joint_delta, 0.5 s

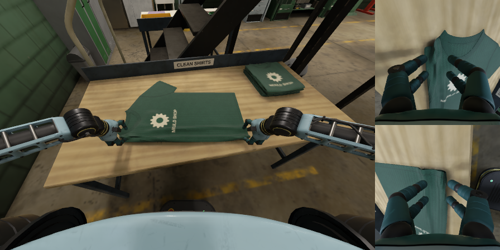R joints 101 79 -121 130 57 -60 -120, 434 -288 74, 40 1 -92, -92 -1 -40, 37, tips 18 -27 131, 19 27 131, -19 26 131, -19 -27 131. L joints 100 84 -120 131 -122 60 56, 428 310 74, 39 0 -92, 92 1 39, 37, tips 19 27 131, 19 -26 131, -19 -26 131, -19 27 131. Torso joints 681. Base. Head 0 54. Camera 124 0 572, 58 0 -81, 0 -100 0

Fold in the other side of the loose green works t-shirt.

R549412560381754381380501t500500500i500500500m500500500r500500500 L549406561383741631393499t500500500i500500500m500500500r500500500 B500500500 E499500
